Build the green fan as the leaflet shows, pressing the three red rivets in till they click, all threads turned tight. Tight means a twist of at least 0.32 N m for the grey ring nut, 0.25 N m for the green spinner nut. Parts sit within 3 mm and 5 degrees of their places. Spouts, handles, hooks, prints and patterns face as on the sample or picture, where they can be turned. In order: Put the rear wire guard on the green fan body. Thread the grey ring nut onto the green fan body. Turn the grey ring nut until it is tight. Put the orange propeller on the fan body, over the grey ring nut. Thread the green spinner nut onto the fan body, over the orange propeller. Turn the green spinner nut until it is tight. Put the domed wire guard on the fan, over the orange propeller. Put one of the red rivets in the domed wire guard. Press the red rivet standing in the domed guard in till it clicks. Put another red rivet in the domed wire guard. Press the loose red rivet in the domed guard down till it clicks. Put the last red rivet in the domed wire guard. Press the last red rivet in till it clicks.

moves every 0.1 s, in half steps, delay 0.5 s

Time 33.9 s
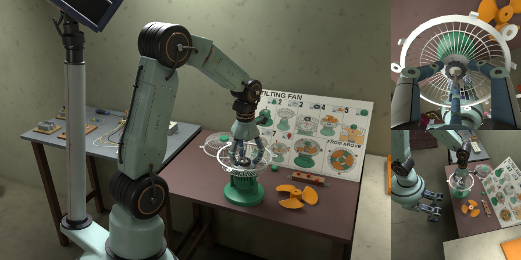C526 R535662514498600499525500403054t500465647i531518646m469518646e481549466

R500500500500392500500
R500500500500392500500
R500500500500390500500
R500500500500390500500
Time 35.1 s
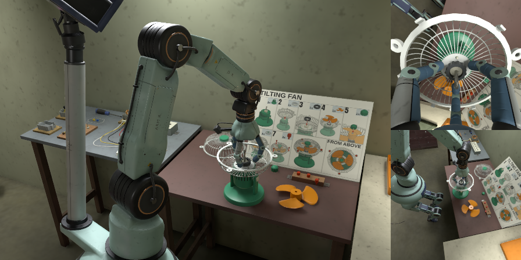C526 R535662514498600499540501592054t500465647i531518646m469518646e481549466

R500500500500394500500
R500500500500394500500
R500500500500392500500
R500500500500394500500
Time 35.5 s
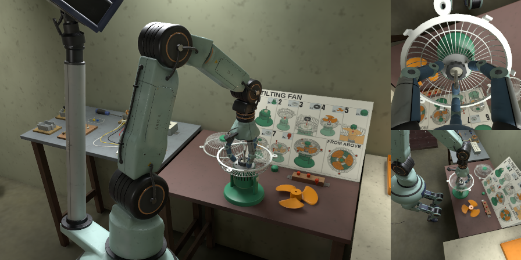C526 R535662514498600499460500592054t500465647i531518646m469518646e481549466

R500500500501400498500
R500500500501436498500
R498500499500478500500
hold
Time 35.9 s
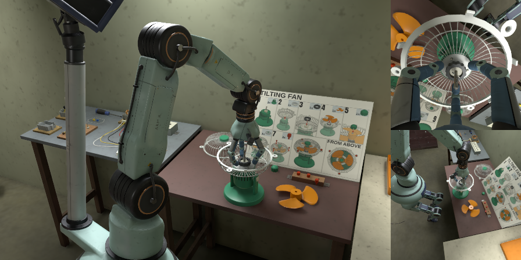C526 R535662514498600499405498532054t500465647i531518646m469518646e481549466

R500500500
Rt500506500i495497500m505497500
Rt500502500i498499500m502499500
Rt500505498i493496498m507496498
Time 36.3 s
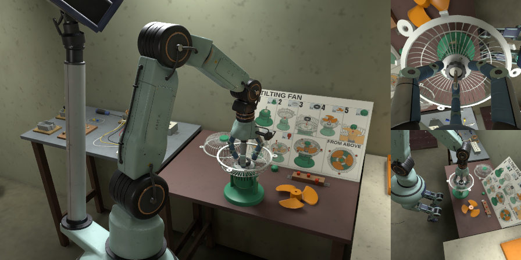C526 R535662514499600499406498466054t500465647i531518646m469518646e481549466

Rt500505500i496498500m504498500
Rt500504500
Ri498499501m502499501
Rt500499500i500499500m501500500
Rt500504499i495497498m505497498
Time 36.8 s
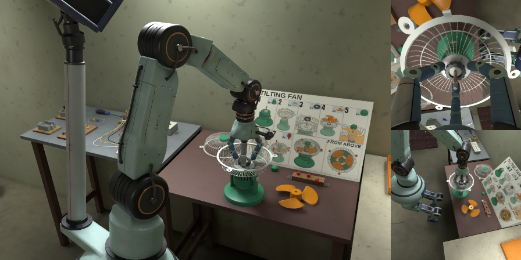C526 R535662514498600499406498465048t500468647i528516646m472516646e481549466

Rt500508497i491495496m510494496
Rt500510496i489494495m511493495
R500500500500508500500t500509497i490494496
R500500500500546500500t500507498i492495497m509495497
R500500500500586500500t500504499i495498499m505497498
R500500500500604500500m505496499
R500500500499608502500
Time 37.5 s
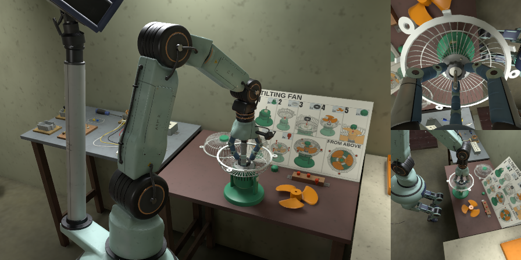C526 R535662514498600499406498465038t500472646i523513646m476514646e481549466

R500500500499606502500
R500502500500608500500
R500502500500610500500
R500500500500608500500
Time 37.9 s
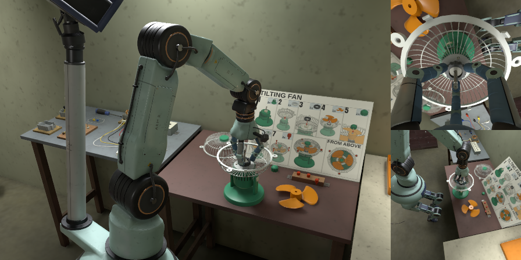C526 R535662514498600499400498498037t500473646i523513646m477514646e481549466

R500502500499608502500
R501502498499608502500
R501500498500606500500
R500500500500608500500
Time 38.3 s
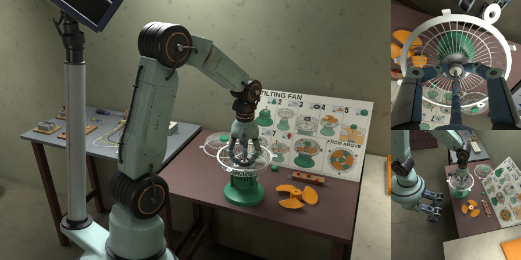C526 R535662514498600500431499572038t500473646i523513646m477514646e481549466

R500502500499606502500i494497498m505494498
R500502500499608502500
R501500498500608500500
R501500498500608500500
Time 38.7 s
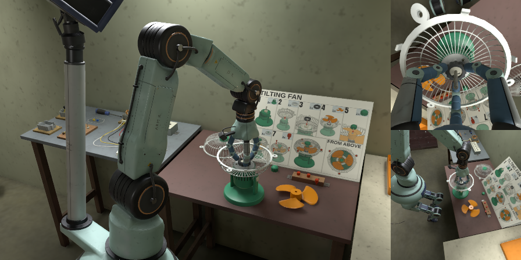C526 R535662514498600500506501600038t500473646i523513646m477514646e481549466

R500502500500606500500
R500502500499608502500
R498500499499608502500
R498502499500608500500
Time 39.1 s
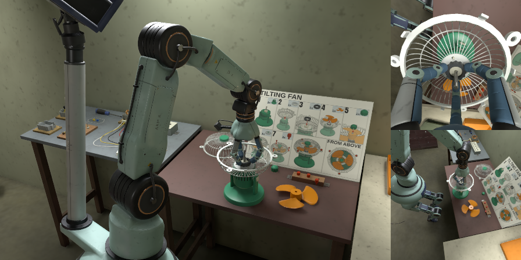C526 R535662514498600499577502564038t500473646i523513646m477514646e481549466

R498502499500608500500
R500500500500610500500
R500502500500608500500
R500502500500608500500
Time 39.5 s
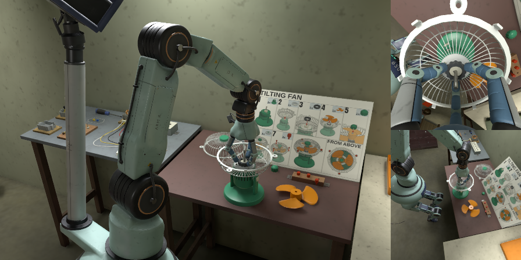C526 R535662514498600499599502487038t500473646i523513646m477514646e481549466

R500500500499608502500
R500500500499610502500
R500502500500608500500
R500502500500600500500
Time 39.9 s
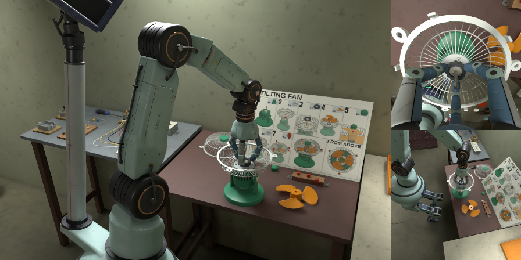C526 R535662514498600500558501418038t500473646i523513646m477513646e481549466

R500500500500564500500
hold
hold
R500502500500500500500
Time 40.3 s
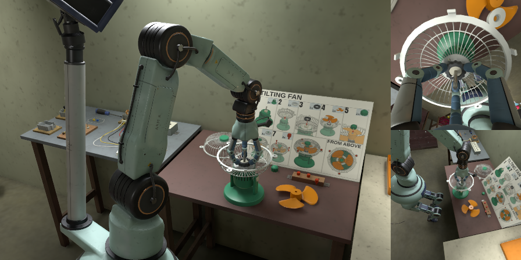C526 R535662514498600499489499401037t500473646i523513646m477513646e481549466

Rt500503499i496498499m504497498
R500500500t500501500i499499500m501499500
Rt500499500i501501500m499501500
Rt500497500i503502500m497502500
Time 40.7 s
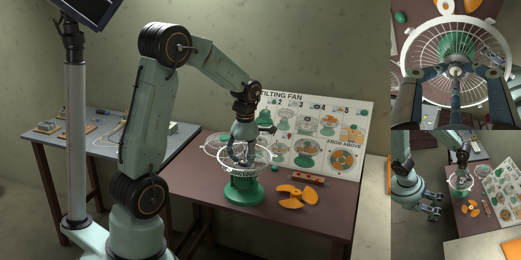C526 R535662514498600500436499423037t500473646i523513646m477513646e481549466

Rt500495500i504503500m496502500
Rt500493500i506504500m493504500
Rt500495500m495503500
Rm497502500
R500500500500492500500
R500502500500454500500
R502504501500414500500
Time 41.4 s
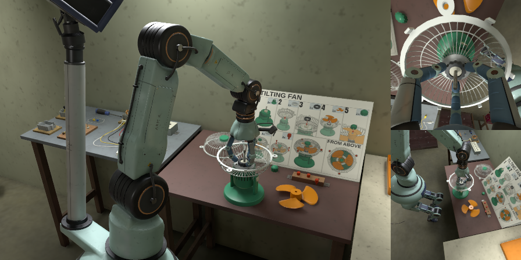C526 R535662514498600500436499423044t500470646i526514646m474515646e481549466

R502502501500396500500
R500500500501394498500
R500500500501392498500
R500500500500392500500
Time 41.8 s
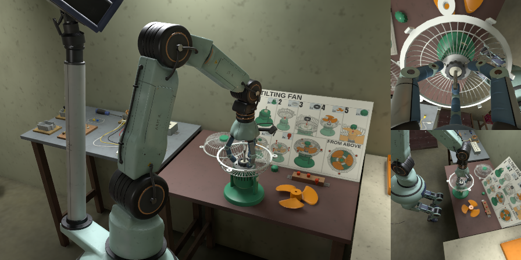C526 R535662514498600500437499422054t500465646i530517646m470517646e481549466

R499500502500392500500
R500500500500392500500
R500500500500394500500
R500500500500392500500
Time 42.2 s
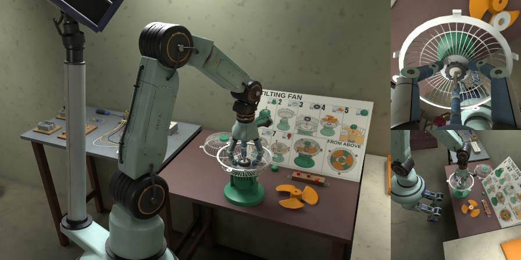C526 R535663514498600499506500400054t500465646i530517646m470517646e481550466

R500500500500394500500
R500500500500394500500
R500500500500390500500
R500500500502392501500
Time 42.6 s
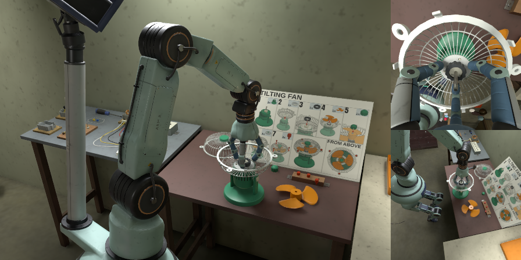C526 R535663514498600499577501436054t500465646i530517646m470517646e481550467

R500500500502392501500
R500500500500392500500
R500500500500392500500
R500500500500392500500
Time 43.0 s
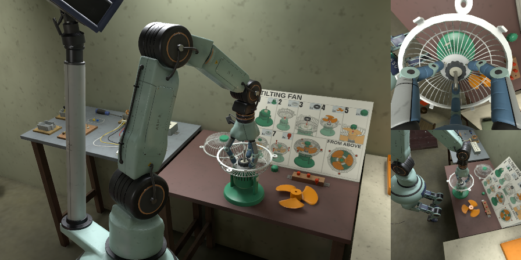C526 R535663514498600499599502513054t500465646i530517646m470517646e482550467

R500500500501392498500
R500500500501394498500
R500500500500394500500
R500500500500392500500
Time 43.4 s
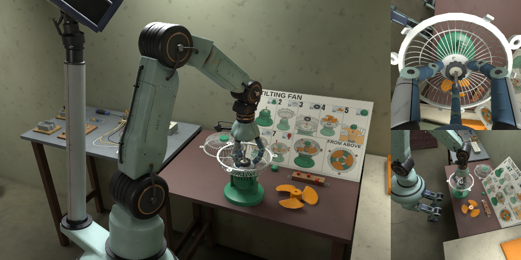C526 R535663514498600500558502581054t500465646i530517646m470517646e482550466

R500500500500392500500
R500500500501392498500
R500500500501392498500
R500500500500392500500
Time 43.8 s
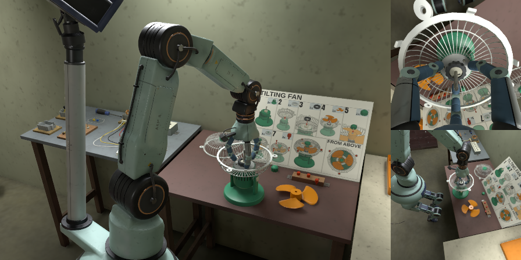C526 R535663514498600500480500598054t500465646i530517646m470517646e481550466

R500500500500394500500
R500500500500402500500
R500500500500436500500
R500500500500480500500
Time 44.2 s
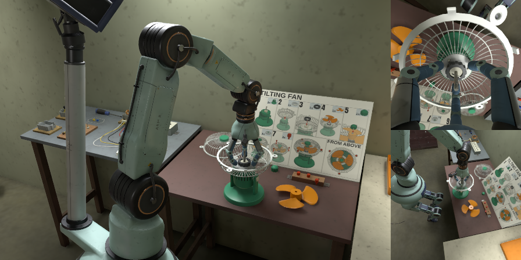C526 R535663514498600499420499560054t500465646i530517646m470517646e482550466

hold
hold
Rt500510500i492495500m509495500
Rt500502500i497498499m504498499
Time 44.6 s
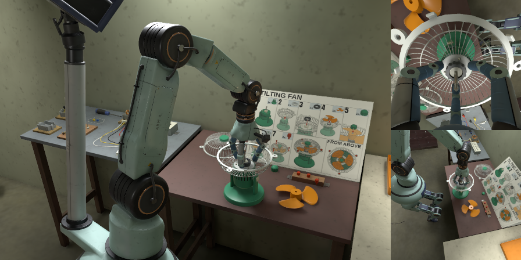C526 R535663514498600499403498474054t500465646i530517646m470517646e482550467

Rt500503500i497498500m503498500
Rt500504500i496498500m504498500
Rt500504501i497498501m503498501
Rt500504500i497498500m504498500
Rt500501499m503498499
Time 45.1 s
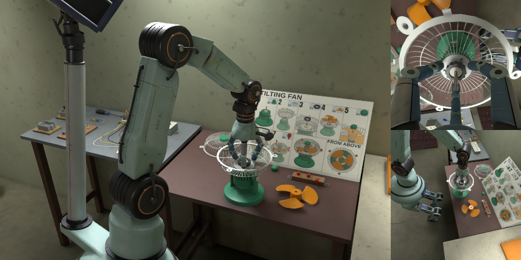C526 R535663514498600499406498465051t500466646i529517646m471517647e482550467

Rt500505498i493496497m508496497
Rt500509497i488493495m512493495
Rt500509497m512493495
R500500500500524500500m512493495
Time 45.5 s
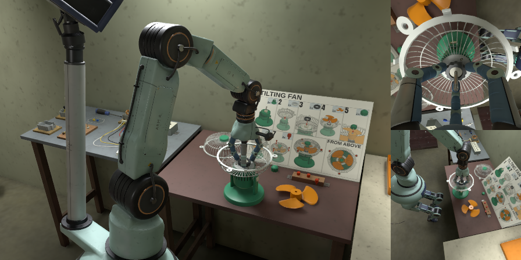C526 R535663514498600499406498466041t500472647i525514647m475514647e482550467

R500500500500568500500
R500500500500598500500
R500500500500604500500
R500500500500608500500
R500500500500606500500
R500500500500608500500
R500500500499606502500
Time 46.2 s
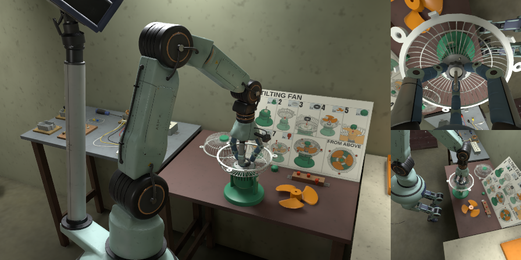C526 R535663514498600499401498490038t500473646i524513646m477514646e482550467

R500500500499608502500
R500500500500610500500
R500500500500608500500i488495495m511492495
R500500500500608500500
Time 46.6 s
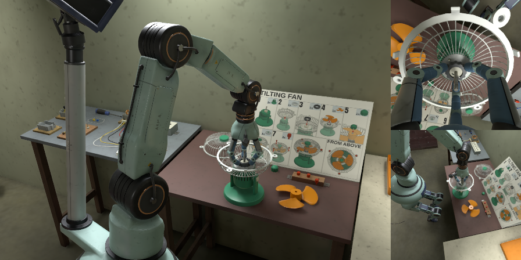C526 R535663514498600500424499565038t500473646i524513646m477514646e481549466

R500500500499608502500
R500500500499608502500
R500500500500606500500
R500500500500610500500
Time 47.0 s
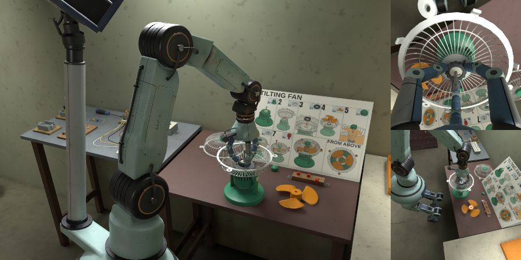C526 R535663514498600499495500600038t500473646i524513646m477514646e481550466

R500500500500608500500
R500500500500608500500
R500500500500608500500
R500500500500608500500
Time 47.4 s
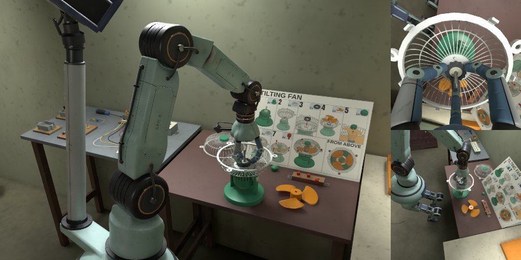C526 R535663514498600499569502573038t500473646i524513646m477513646e482550467

R500500500500608500500
R500500500500608500500
R500500500500608500500
R500500500500606500500
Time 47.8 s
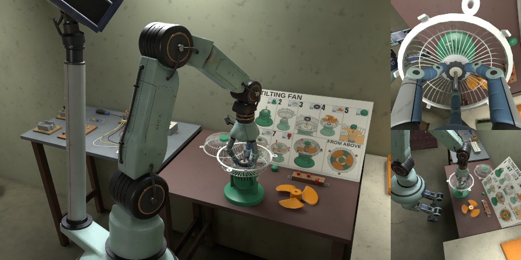C526 R535663514498600499600502499038t500473646i523513646m476513646e482550467

R500498500500584500500
R500498500500538500500
R500500500500510500500
hold
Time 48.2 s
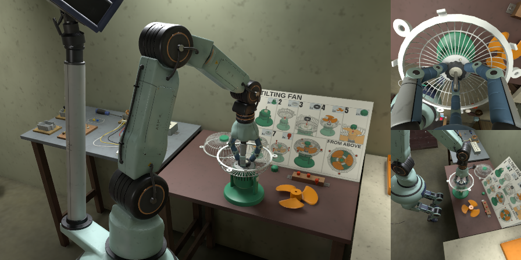C526 R535663514498600499567501426038t500473646i523513646m476513646e482550467

hold
R500504500t500515493i481490491m519489490
R500510500500508500500t500523489i472485484m529484483
R500510500500546500500t500524489i471484483m530483482
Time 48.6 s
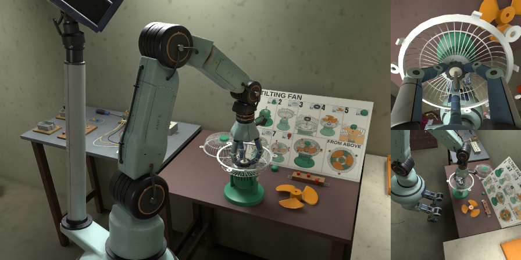C526 R535663514498600499516500401038t500473646i523513646m476513646e482550467

R500508500499586502500t500525487i469483480m532481479
R500506500499604502500t500526486i467482479m533480478
R500506500500600500500
R500506500500564500500t500527486i466481478m534480477
Rt500527486i466480477m535479476
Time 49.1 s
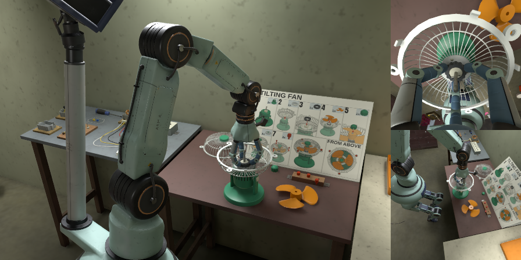C526 R535664514498600500513500401037t500474646i523513645m477513646e482550467

Rt500528485i465480476m535479475
R500506500498502499500
hold
hold
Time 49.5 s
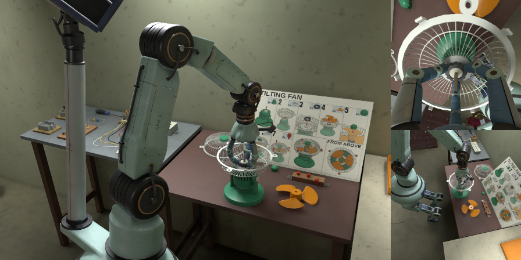C526 R535664514498600500447499415036t500474645i523513645m477513646e482550467

R500502500t500521490i472484484m528483483
R500500500t500507497i490494496m510494496
R500500500t500499500i501500500m499500500
Rt500497500i502501500m498501500
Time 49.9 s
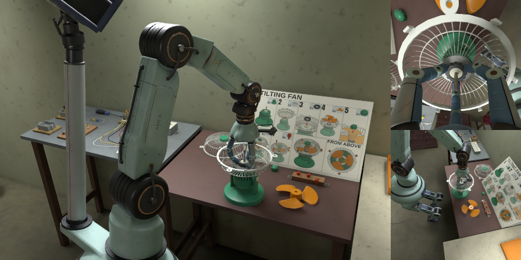C526 R535664514499600500438499421036t500475645i523513645m477513646e482550467

Rt500496500i504502500m496502500
R500500500500492500500t500493500i506503500m494503500
R500498500500454500500t500494501i506503501m494503500
R501498498500414500500i504502501m496502501
R501498498500396500500
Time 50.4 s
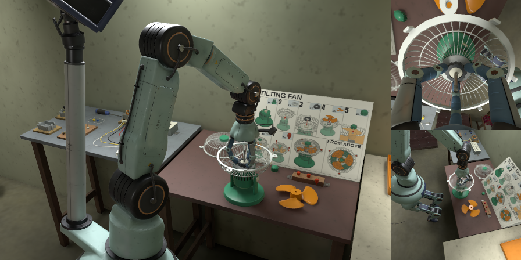C526 R535663514499600499438498421040t500473645i524514646m476514646e482550467

R500498500500394500500
R500500500500392500500
R500500500500394500500
R500500500500392500500
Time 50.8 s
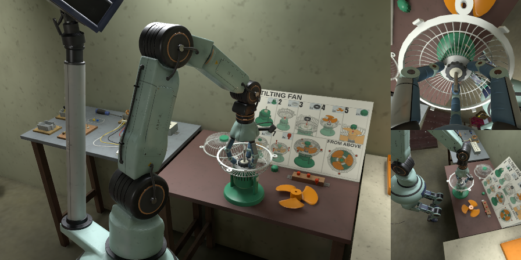C526 R535663514499600499459499409053t500466646i530517646m470517646e482550467

R500500500502390501500
R500500500502392501500
R500500500500392500500
R500500500500392500500
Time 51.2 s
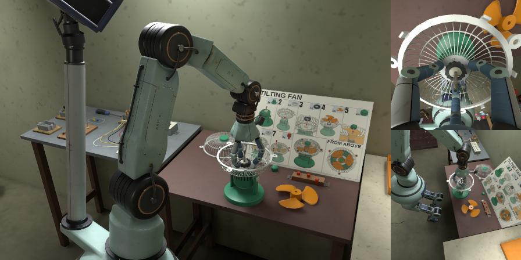C526 R535663514499600499538500407055t500465646i531517647m469518647e482550467

R500500500500392500500
R500500500500392500500
R500500500500390500500
R500500500501394498500
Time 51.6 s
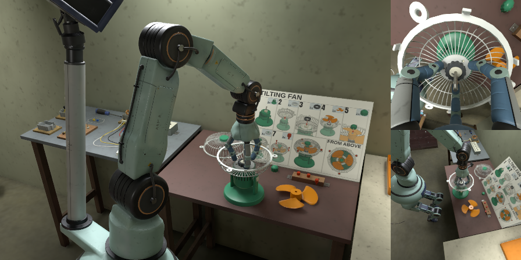C526 R535663514498600500594502465055t500465646i531517647m469518647e482550466

R500500500501392498500
R500500500500394500500
R500500500500394500500
R500500500500394500500
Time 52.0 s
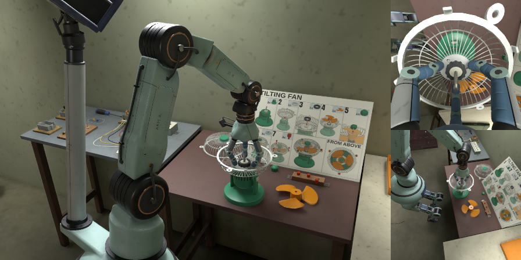C526 R535663514498600499589502545055t500465646i531517647m469518647e482550467

R500500500500394500500
R500500500500394500500
R500500500500390500500
R500500500501390498500
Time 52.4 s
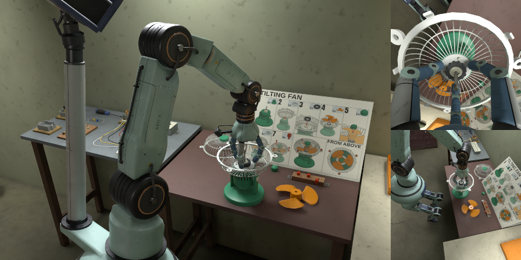C526 R535663514498600500536501593055t500465646i531517647m469518647e482550467

R500500500501392498500
R500500500500394500500
R500500500500392500500
R500500500500392500500
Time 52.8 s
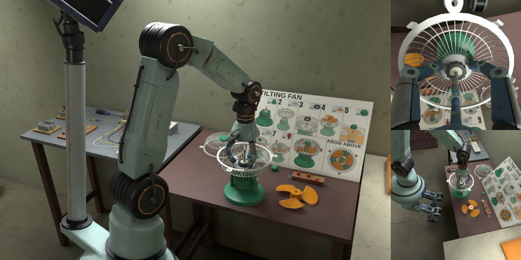C526 R535663514498600499449499586055t500465646i531517647m469518647e482550467

R500500500501400498500
R500500500501436498500
R500500500500478500500
hold
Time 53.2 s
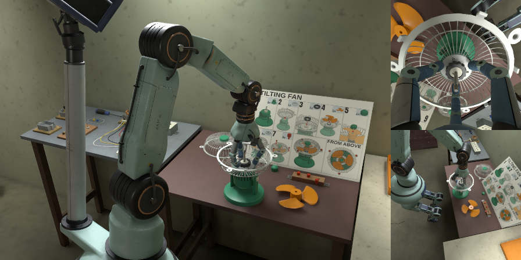C526 R535663514498600499402498520055t500465646i531517647m469518647e482550467

hold
Rt500510501i491495500m510495500
Rt500507498i490494497m511494496
Rt500503500i497498500m504498500
